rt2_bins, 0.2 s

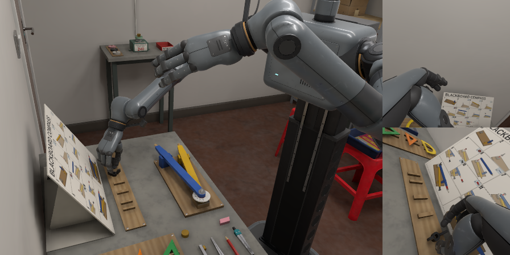R 595 -392 48, 0 -1 -100, 91 41 -1, 13, tips 17 26 123, 25 68 125, 6 43 75, -13 40 67. L 612 1 558, -10 -76 -64, -99 12 2, 96, tips 17 13 122, 29 -106 124, 6 -107 125, -18 -107 121. Camera 1057 527 791, -59 -64 -49, -76 65 6

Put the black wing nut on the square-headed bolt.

0 129 128 114 128 128 127 220 128 128 128 128 128 128 128 128 128 128 128 128 128 128 128 128 128 128 0 128 128 128 128 128 128 128 128 128 128 128 128
